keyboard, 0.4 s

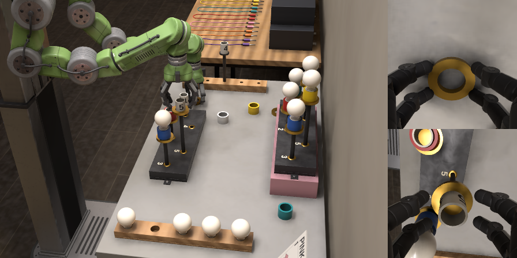R -81 880 1476, 0 100 0, 100 0 -1, 52, tips 19 -34 147, 18 34 146, -18 34 147, -18 -34 146. L -39 1106 1881, 0 100 0, -33 0 94, 44, tips 18 29 147, 18 -31 147, -18 -31 147, -18 29 146. Base. Camera 1121, -2 56 83, 100 4 0

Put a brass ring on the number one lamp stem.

R> d4 r36 s14 z6 ring 0 0 1 L> x19 thumb 0 -9 -2 index 0 13 -4 middle 0 13 -4 ring 0 -13 -4
